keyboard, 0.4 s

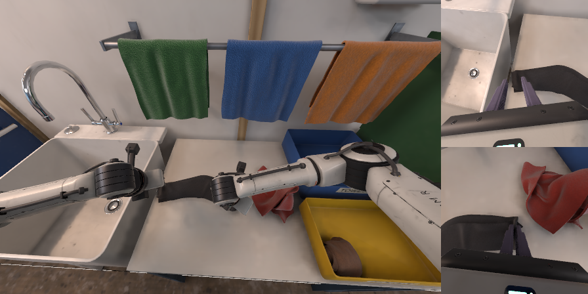R 67 559 266, 22 91 35, 78 4 -62, 7. L -244 481 282, -13 87 47, 96 0 28, 38. Base. Head 0 45. Camera 1358, 0 71 71, 100 0 0

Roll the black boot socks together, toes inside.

R> r13 w1 i2 j2 L> d22 f4 w24 i7 q5 l9 z38
